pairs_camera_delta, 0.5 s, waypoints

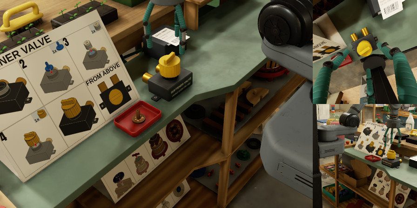R 39 -179 1059, 6 76 64, 42 -60 68, 101. Base. Camera 712, -6 -77 -64

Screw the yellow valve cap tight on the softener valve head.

position x=+46 y=-7 z=-83 rotation rx=-0.5 ry=+0.3 rz=-0.4 grip=+27 | base forward=+0 left=+0 turn_left=+0.0
